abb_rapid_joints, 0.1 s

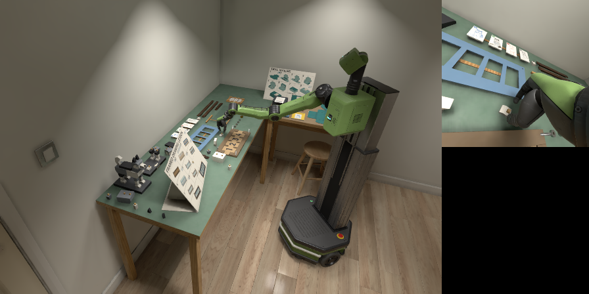R joints 44 32 51 -76 45, 605 -531 49, -4 7 -100, 44 -89 -8, 16, tips 15 26 124, 15 69 126, 7 44 74, -10 40 66. Torso joints 679. Base. Camera 1155 1081 1072, -26 -78 -57, -95 31 2
MoveAbsJ [44.0,32.1,51.0,-75.9,44.7], vmax, fine, tool0;
g_MoveTo 15.5;
Set_thumb [15.2,25.6,124.3];
Set_index [14.9,68.6,125.6];
Set_middle [6.7,43.7,74.0];
Set_ring [-9.7,40.5,65.9];
Set_torso [678.6];
Set_base [0.0,0.0,0.0];

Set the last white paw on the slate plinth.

MoveAbsJ [44.2,32.1,50.8,-76.0,44.5], vmax, fine, tool0;
g_MoveTo 15.1;
Set_thumb [15.3,25.6,124.3];
Set_index [14.8,68.4,124.8];
Set_middle [6.6,43.6,74.1];
Set_ring [-9.7,39.7,65.5];
Set_base [0.3,0.0,0.0];
